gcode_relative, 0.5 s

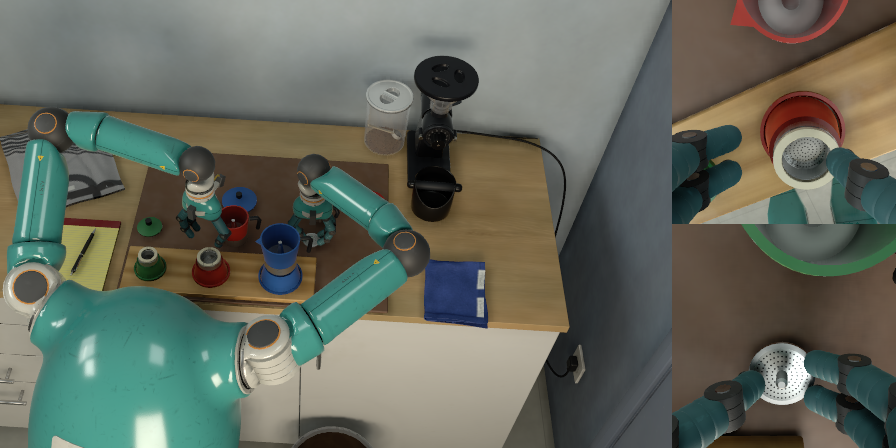R 517 -202 33, 1 0 -100, 25 -97 1, 22, tips 0 -20 145, 12 20 147, -12 19 146. L 384 9 124, 0 1 -100, -27 -96 -1, 50, tips 0 34 145, 12 -33 147, -12 -33 146. Base. Camera -628 -481 1551, 61 12 -78, 24 -97 4

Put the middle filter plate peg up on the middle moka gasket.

T1 G91 G1 X-15.9 Y28.8 Z70.3 A0.0 B0.0 C0.5 S7.6
T2 G91 G1 X111.7 Y55.4 Z-2.4 A-0.1 B0.2 C0.0 S49.6
